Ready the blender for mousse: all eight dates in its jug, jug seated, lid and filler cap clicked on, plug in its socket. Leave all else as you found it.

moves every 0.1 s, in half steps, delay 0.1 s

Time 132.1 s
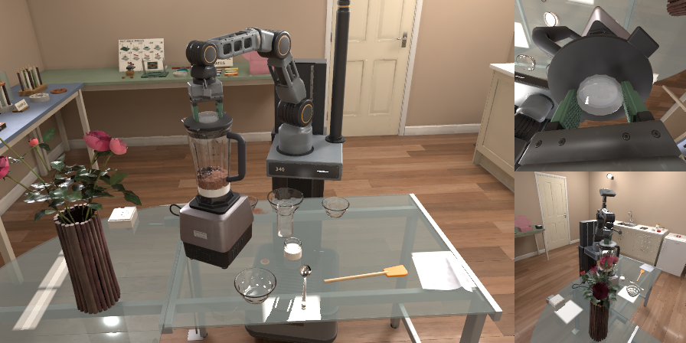C527 R464608550500600500406500466062e518565614

hold
hold
hold
R500516500
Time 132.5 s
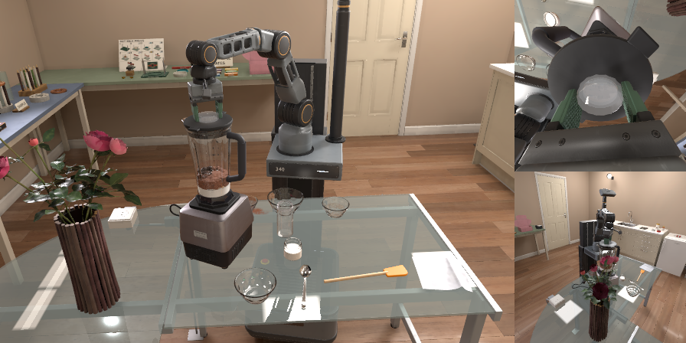C527 R464608550500600500406500466062e518565614

R500512500
R500508500
R500502500
R500500500
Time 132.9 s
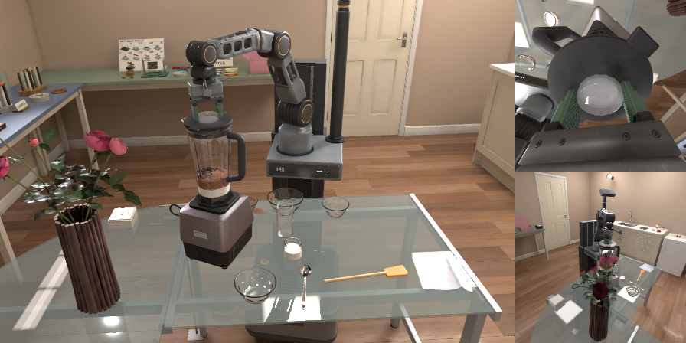C527 R464608550500600500406500466063e518565614

R500498500
hold
hold
hold
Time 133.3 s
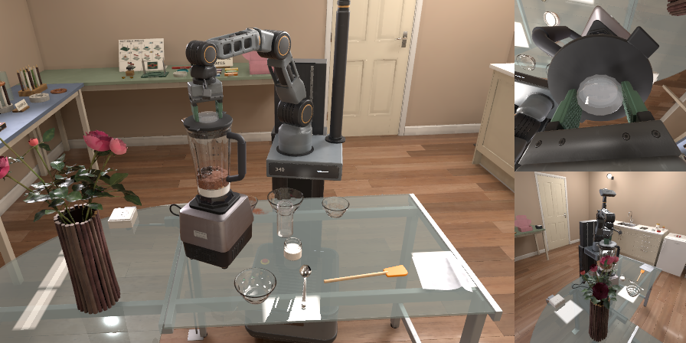C527 R464608550500600500406500466063e518565614

hold
hold
hold
hold
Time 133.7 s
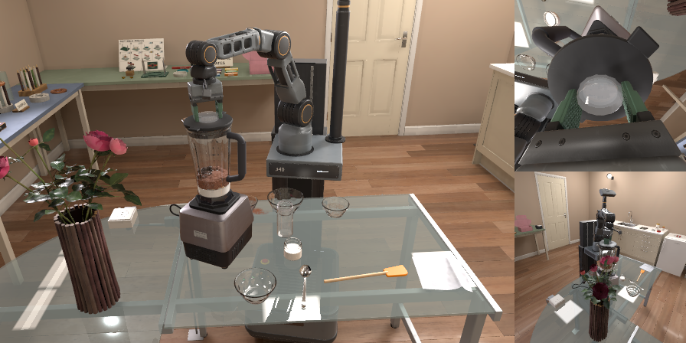C527 R464608550500600500406501466063e518565614

hold
hold
hold
hold
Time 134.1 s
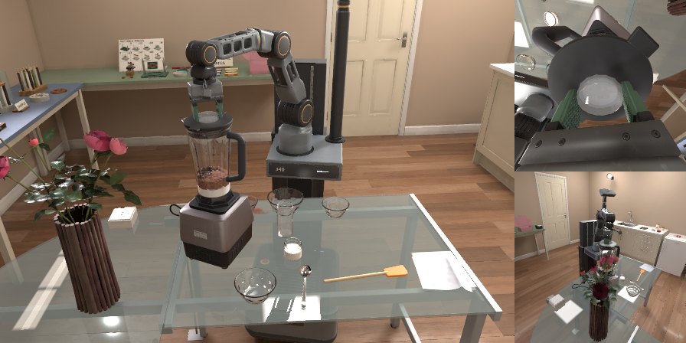C527 R464608550500600500406501466063e518565614

hold
hold
hold
hold
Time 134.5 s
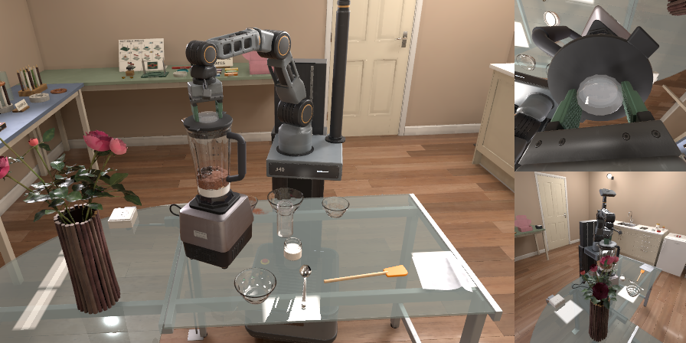C527 R464608550500600500406501466063e518565614

hold
hold
hold
hold
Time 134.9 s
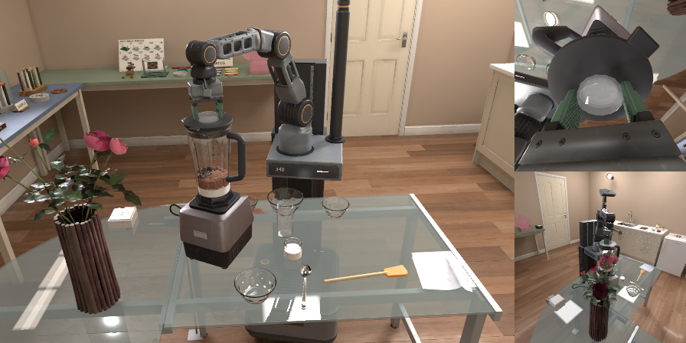C527 R464608550500600501406501466063e518565614

hold
hold
hold
hold
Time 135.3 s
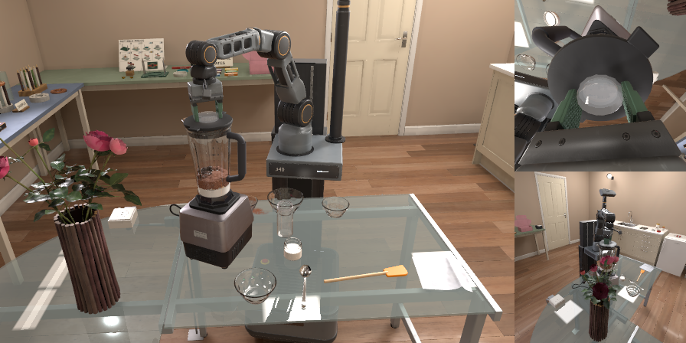C527 R464608550500600501406501466063e518565614

hold
hold
hold
hold
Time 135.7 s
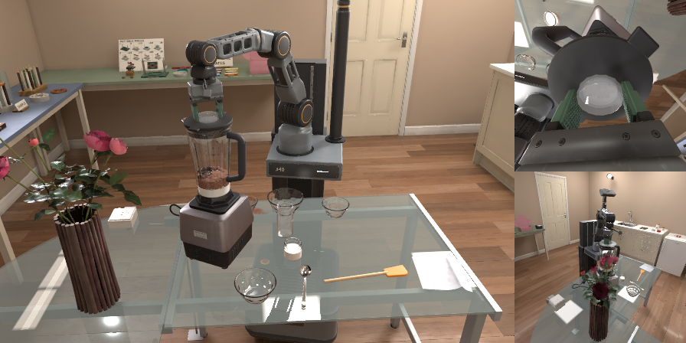C527 R464608550500600501406501466063e518565614

hold
hold
hold
hold
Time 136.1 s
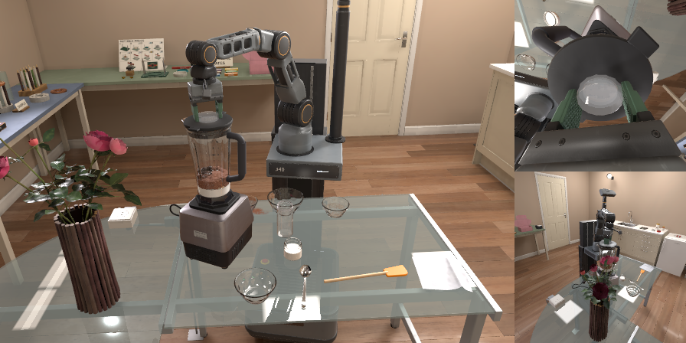C527 R464608550500600501406501466063e518565614

hold
R500498500500500500519
hold
hold
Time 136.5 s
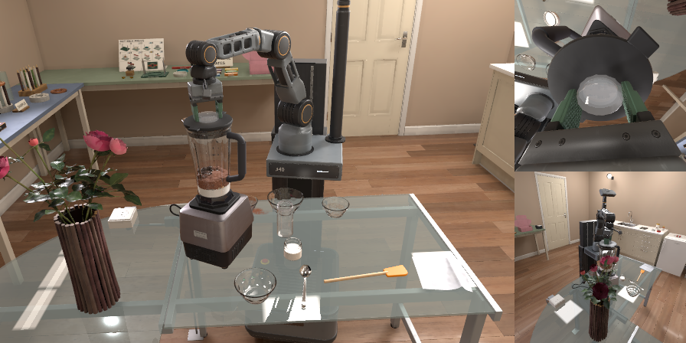C527 R464608550500600501406501467063e518565614

hold
hold
hold
hold
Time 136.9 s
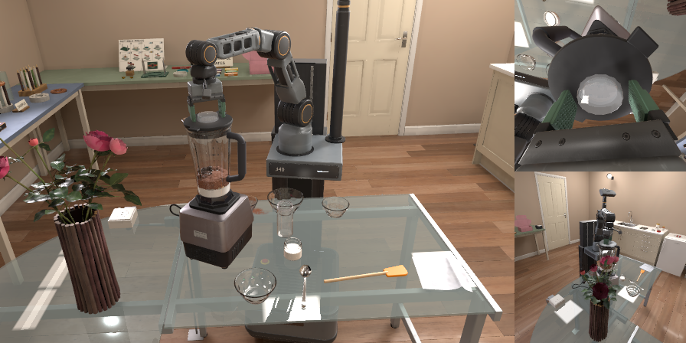C527 R464608550500600501406501466082e518565614

hold
hold
R500490500
R500480500
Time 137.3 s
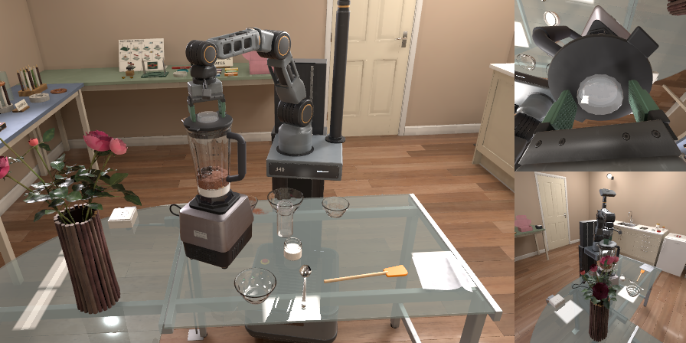C527 R464608550500600501406501466082e518565614

R500468500
R500462500
R500464500
R500474500
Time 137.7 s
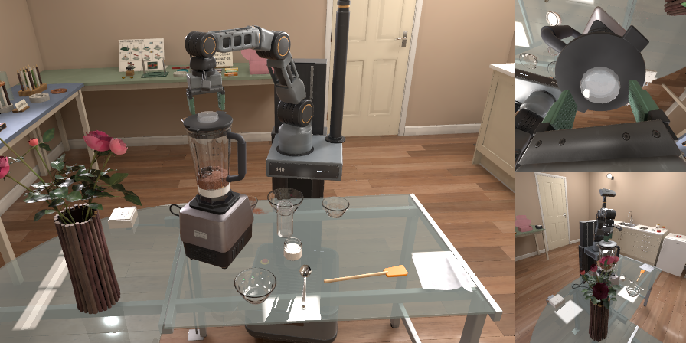C527 R464600550500600501406501466082e518566613

R500486498
hold
hold
hold
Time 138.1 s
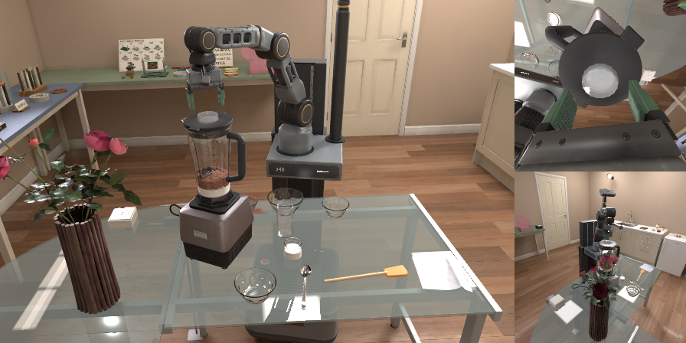C527 R464598549500600501406501466082e517566612

hold
hold
B497500499
B491500497
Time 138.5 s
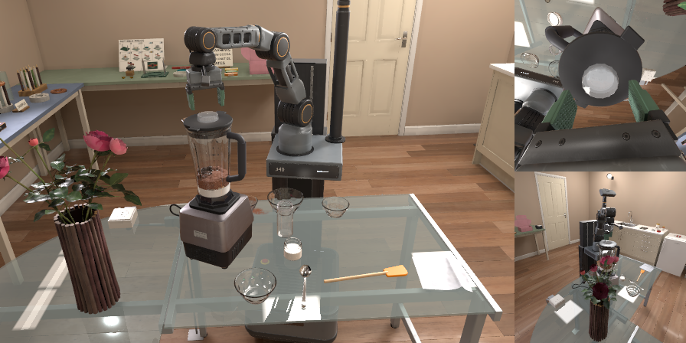C527 R464598549500600501406501466082e517566612

B482500495
B472500492
B464500489
B456501486
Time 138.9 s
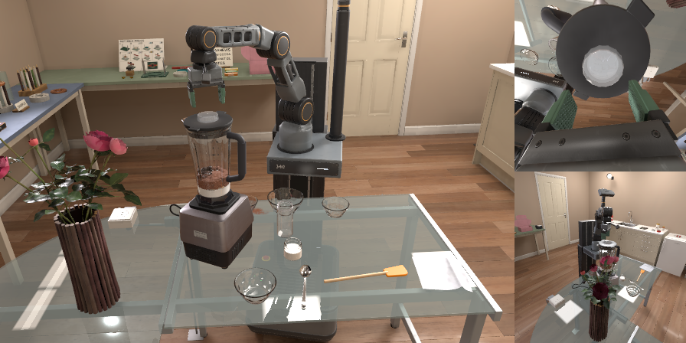C527 R464599559500600501405501468082e518566619

B449501484
B443501484
B438501484
R500500502 B434501481
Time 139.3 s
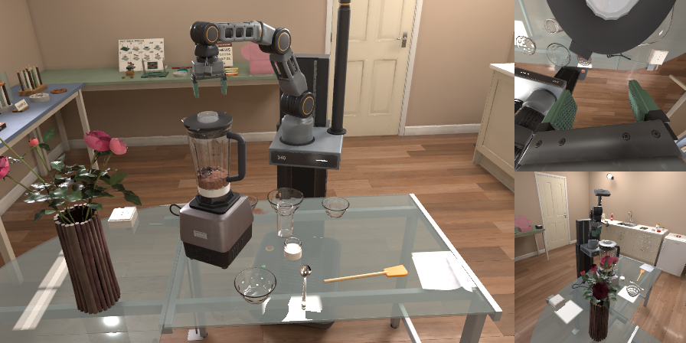C527 R464598588500600501404501473082e522566647

B429501479
R499498504 B427502479
B426502478
B427502479
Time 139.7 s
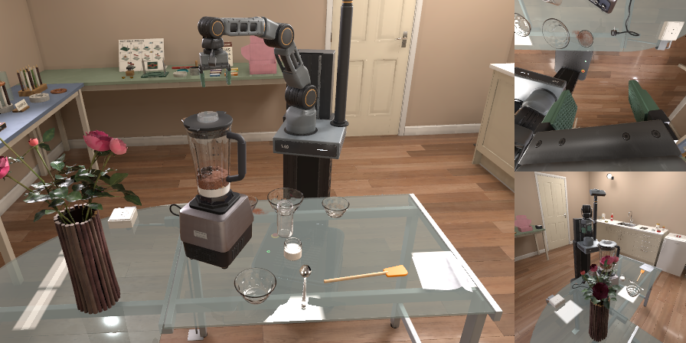C527 R466598619500600500402501478082e526566670

B428501481
B431501482
R501500497 B433501481
B437501481
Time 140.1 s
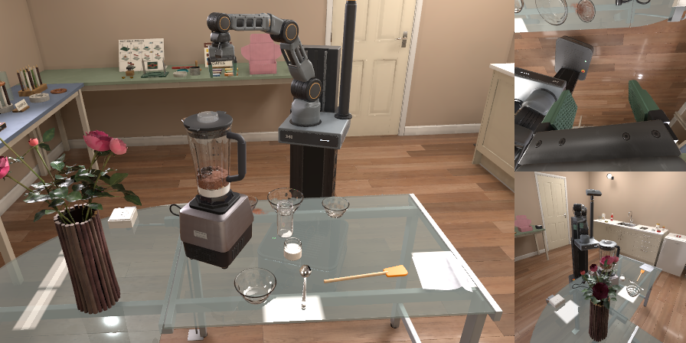C527 R471598656501600500401501485082e535566708

B443501483
B449501486
B457501488
B465501491
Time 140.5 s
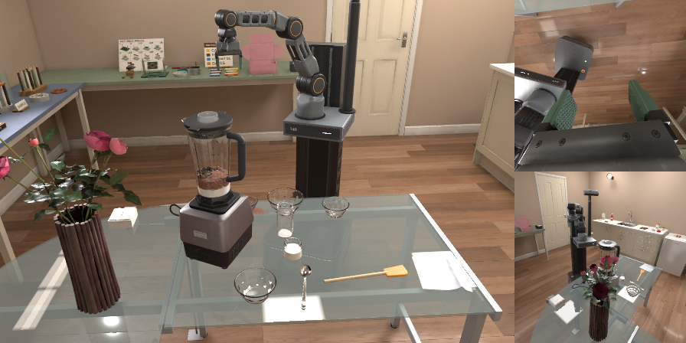C527 R475598678501600500401501489082e541566725

R498502496 B473500493
B481500496
B490500497
B498500495
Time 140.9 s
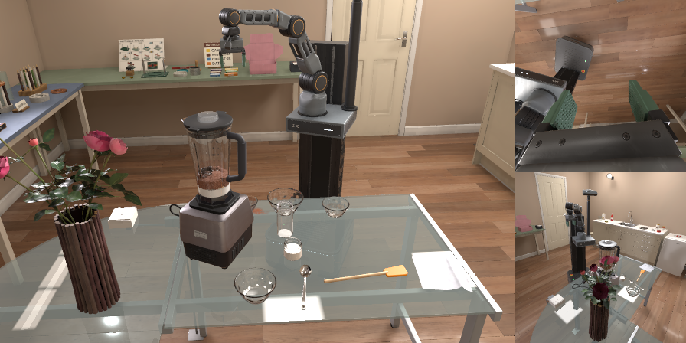C527 R478598690501600500400501490082e545566737

B504500490
B508500481
B512500472
R498500501 B516500463
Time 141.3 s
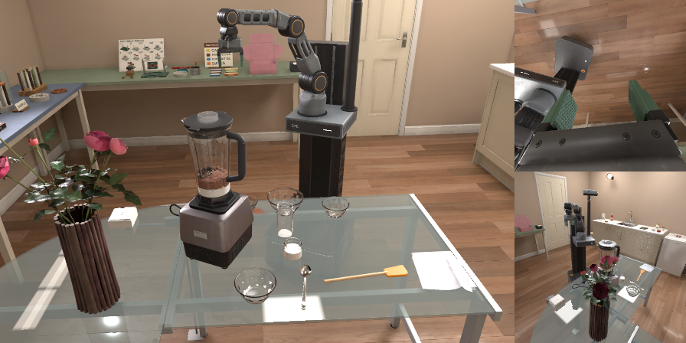C527 R475598691500600500400500494082e544566737

B520499455
B524499446
R498500501 B527499440
B529498435
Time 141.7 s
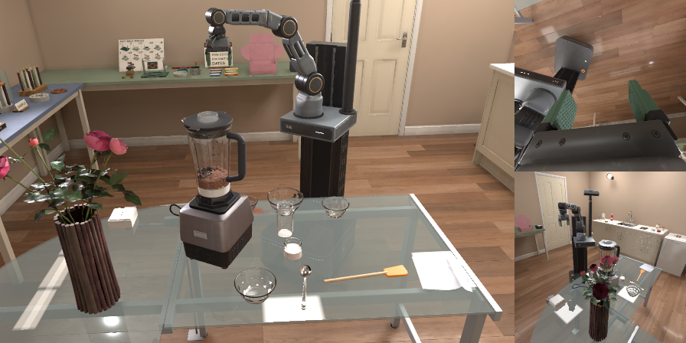C527 R458598700501600500400501509082e533566734

B531498428
B534498422
R498500501500502500500 B536497419
B538497415
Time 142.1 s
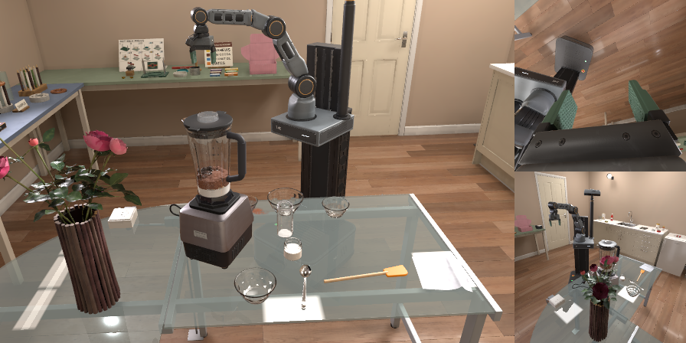C527 R441598713501600500404501527082e523566734

B539497414
B539497414
B539496412
B538496414
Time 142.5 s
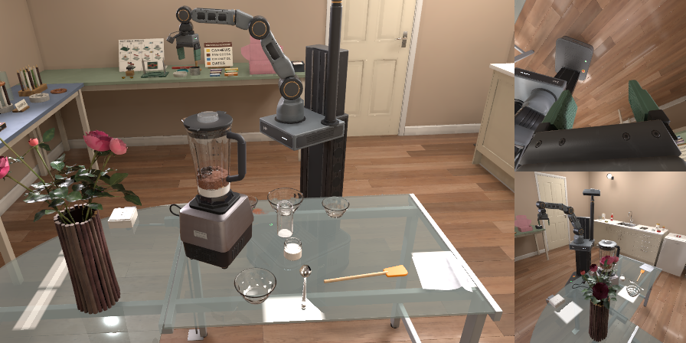C527 R422598736501600500414501551082e507566735

B538496416
B537497421
R500500500 B535497425
B533497428
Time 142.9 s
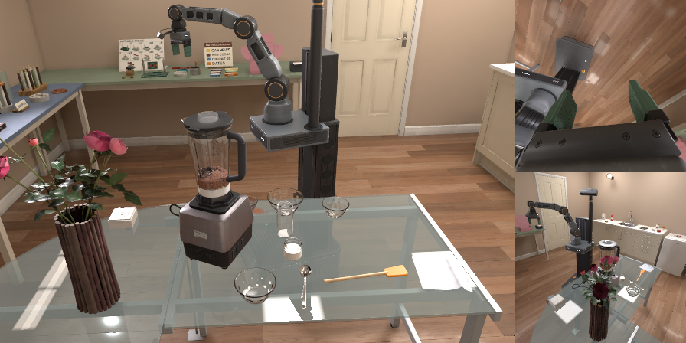C527 R410598762501600500429501570082e492566741

B530497433
B528498441
B525498448
R500500498 B521498455
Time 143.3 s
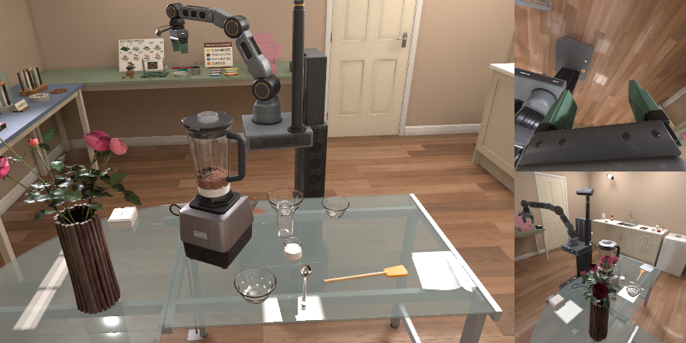C527 R405598787501600500445501584082e479566750

B517499461
B514499470
B510499477
R498500500500498500500 B506499485
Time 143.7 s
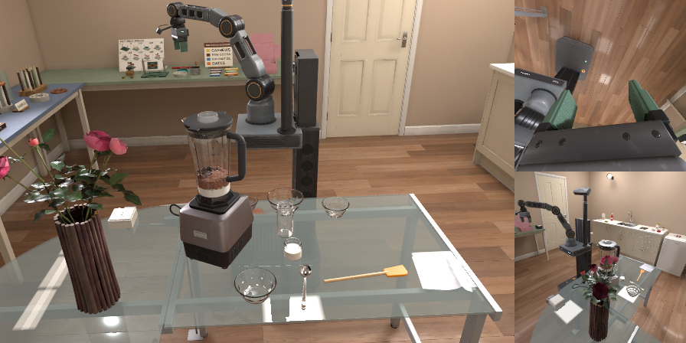C527 R404598796501600500452501588082e475566754

R500500498 B503499494
B503499504
B507499514
B512499526
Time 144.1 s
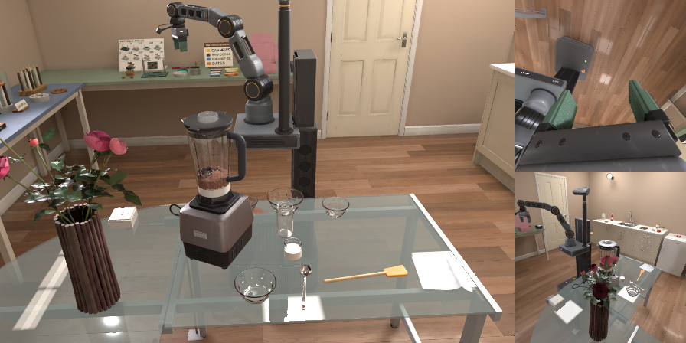C527 R403598797501600500452501588082e473566755

B517500538
R498500498 B521500549
B526501557
R498500498 B530501565
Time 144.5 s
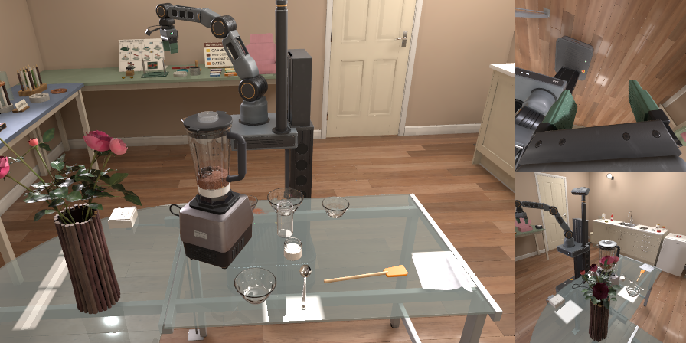C527 R387598783501600500442501582082e462566749

B533502574
R498500498 B535502581
B538503588
R499500498 B540504589
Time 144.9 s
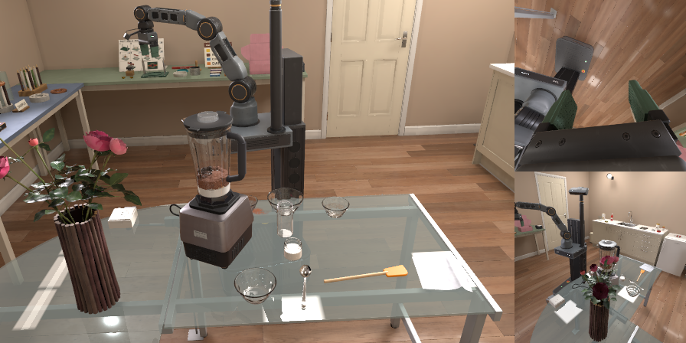C527 R366598754501600500427501568082e446566736

B542504592
B542504590
B543504590
B542504588
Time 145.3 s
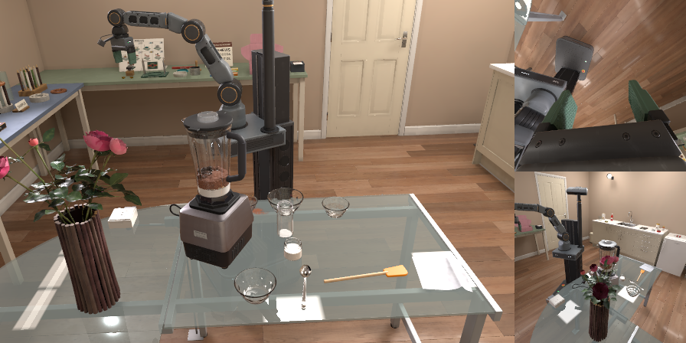C527 R348599714501600500412501548082e431566716

B541504586
B539504583
B537504577
B535504570
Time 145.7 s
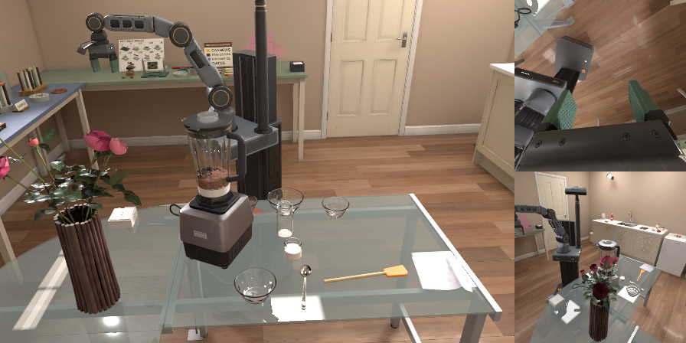C527 R342598678501600500404501529082e423566700

B531503561
B527503552
R500500503 B523503543
R500500503 B519502536
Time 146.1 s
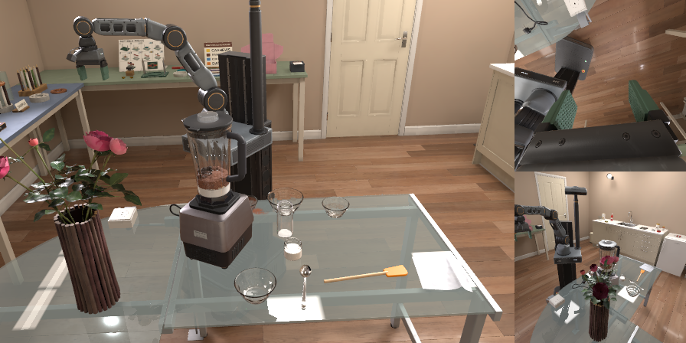C527 R342598646501600500401501511082e418566682

B514502525
B509502517
R500498504 B504502508
hold
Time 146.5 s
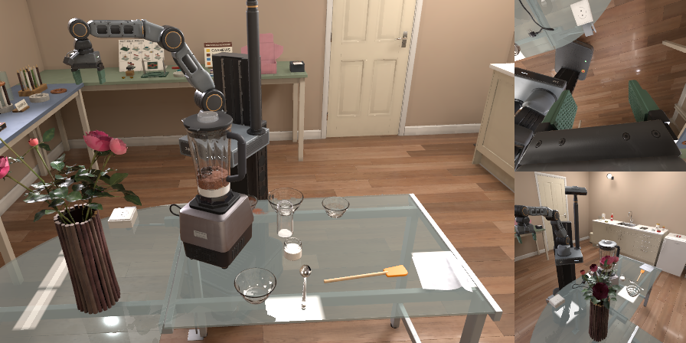C527 R344599634501600501400501504082e417566673

R499500503
hold
hold
B500500500
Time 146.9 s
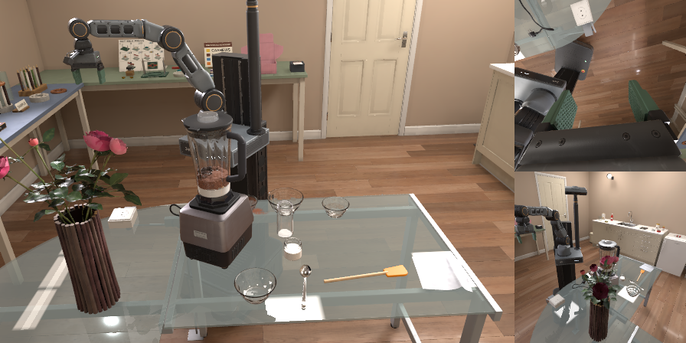C527 R343599635501600500400501504082e417566673

hold
hold
hold
hold
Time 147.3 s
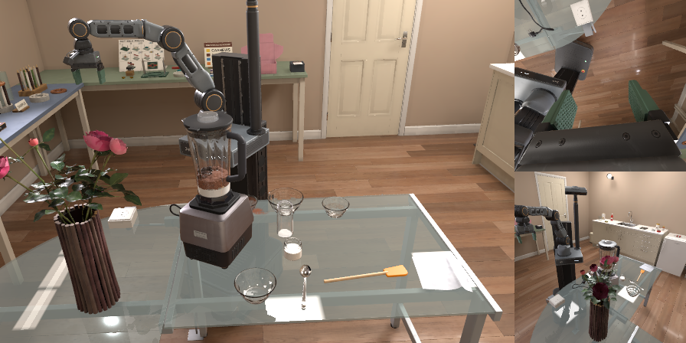C527 R343599635501600500400501504082e417566673

hold
hold
hold
hold
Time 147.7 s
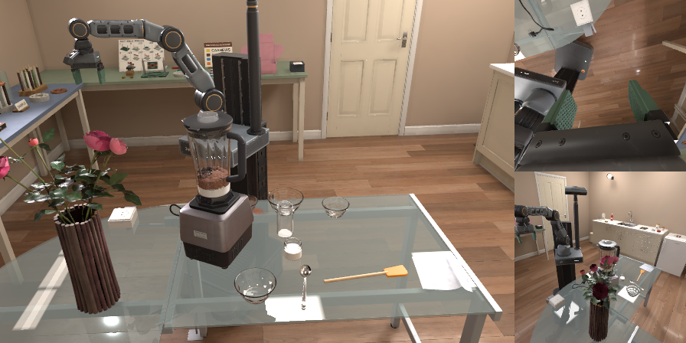C527 R343599635501600500400501504082e417566673

hold
hold
hold
hold
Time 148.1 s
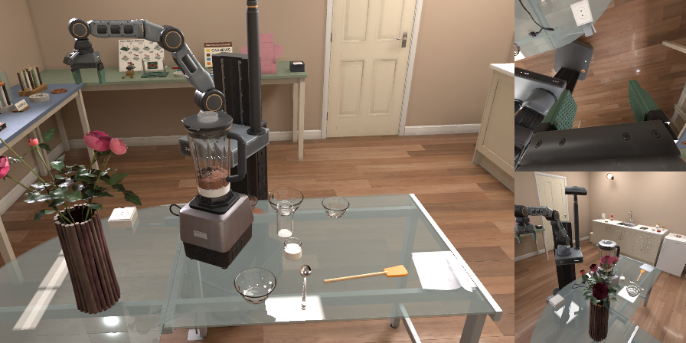C527 R343599635501600500400501504082e417566673

hold
hold
hold
hold
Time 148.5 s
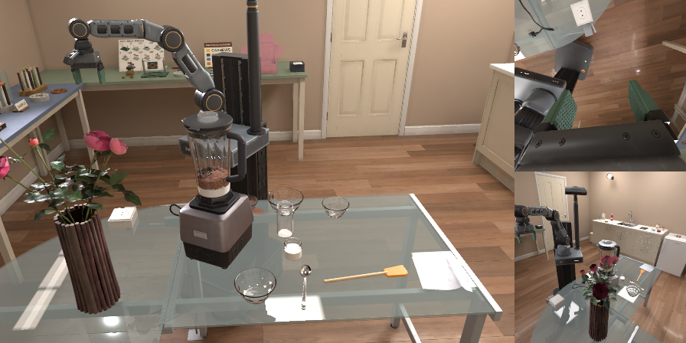C527 R343599635501600500400501504082e417566673

hold
hold
hold
hold
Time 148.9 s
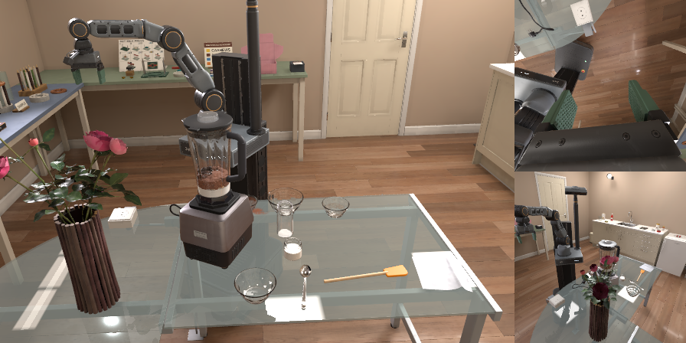C527 R343599635501600500400501504082e417566673

hold
hold
hold
hold
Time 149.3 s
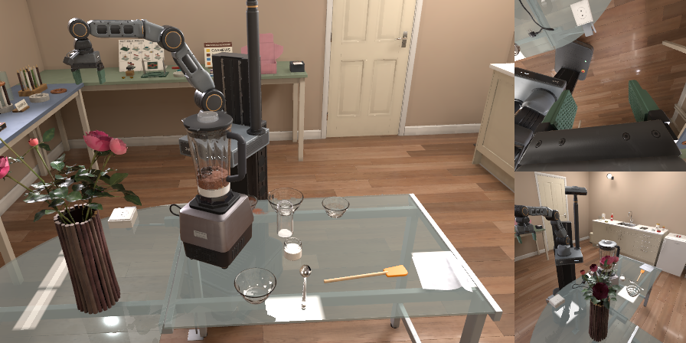C527 R343599635501600500400501504082e417566673

hold
hold
hold
hold
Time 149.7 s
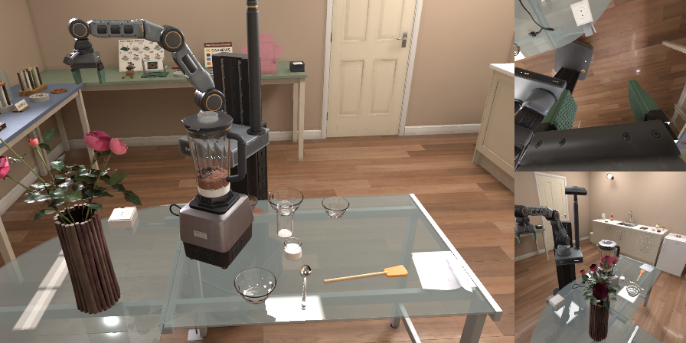C527 R343599635501600500400501504082e417566673

hold
hold
hold
hold
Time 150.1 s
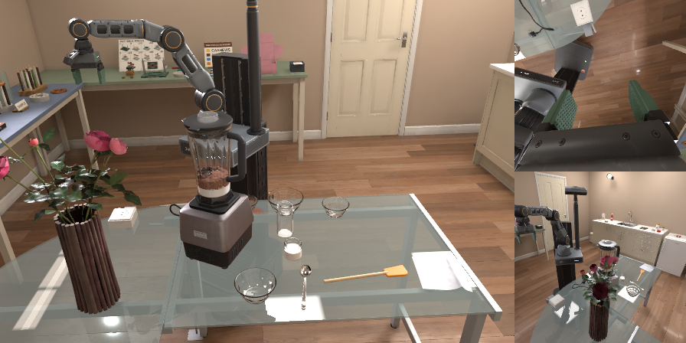C527 R343599635501600500400501504082e417566673

hold
hold
hold
R506506499503502501464
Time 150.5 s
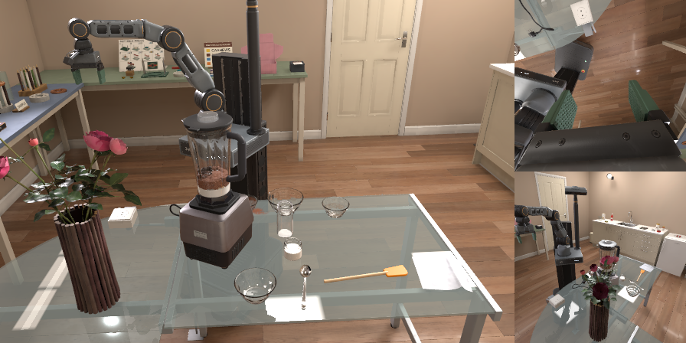C527 R343599635501600500400501504082e417566673

R513516499507506503500
R526530496511512507500
R535544496516518511500
R544556492521522515500
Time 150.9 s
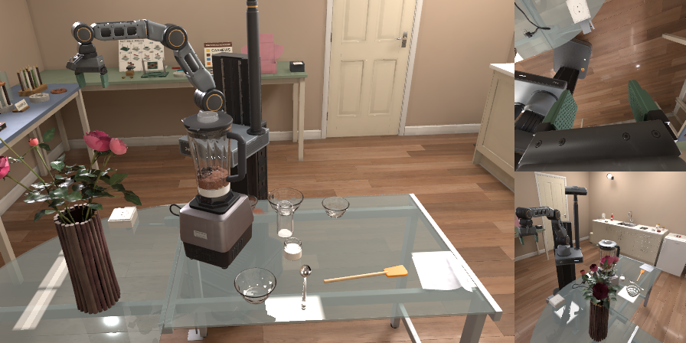C527 R348604634496600508401495512072e422563674

R549562489522524517500
R553566487521522520500
R556570488521520523500
R557572487519516528500
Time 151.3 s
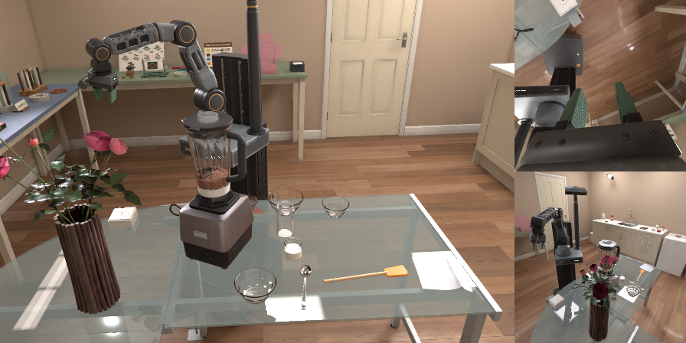C527 R359618632485596525406478526046e430561674

R557572482516514530500
R558576480512510532500
R561580477509506534500
R562578475504502535500
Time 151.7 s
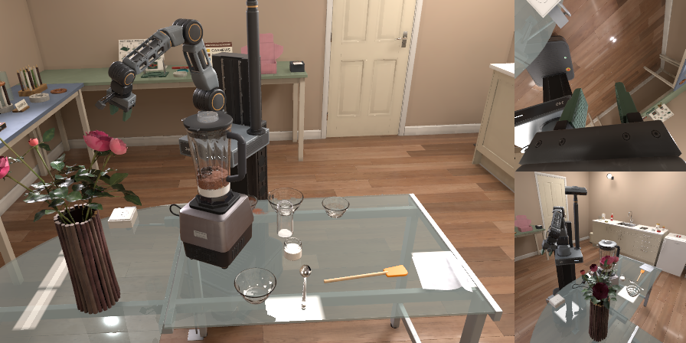C527 R369632628468588535415457530046e435560673

R562578475499498533500
R561580473493494532500
R561580470490492529500
R565580468488488526500
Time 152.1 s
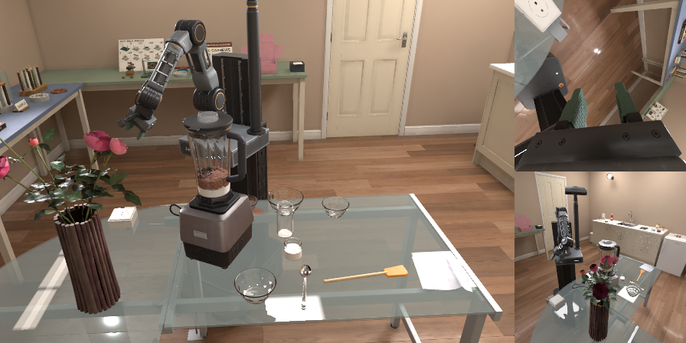C527 R382649623447578533427438529046e438560669

R566580470485484521500
R567580472480482517500
R567580472479480512500
R568580473478478506500
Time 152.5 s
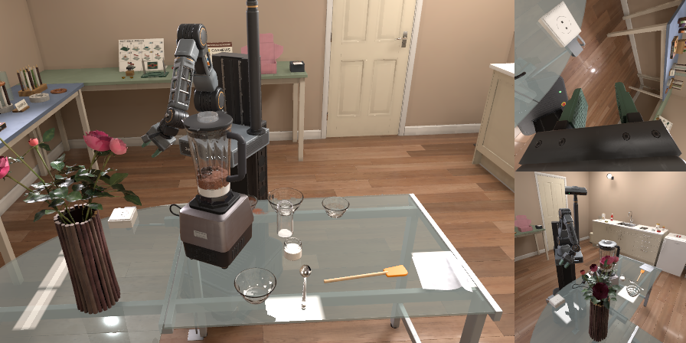C527 R396666616432572517434431528046e441563660

R571580474479478501500
R571578479480478493500
R575580481482476490500
R577582484484478484500
